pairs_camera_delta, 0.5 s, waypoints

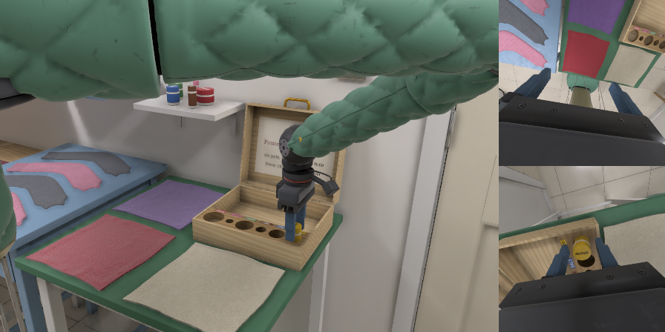R 106 148 974, -1 93 36, -46 32 -83, 49. L -356 -212 953, -1 93 37, 89 18 -43, 110. Base. Camera 1337, 1 -93 -37

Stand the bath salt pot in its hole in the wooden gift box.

R: position x=-2 y=-29 z=-9 rotation rx=+0.1 ry=+0.0 rz=+0.0 grip=-1 | L: position x=+0 y=+0 z=+0 | base forward=+0 left=+0 turn_left=+0.0
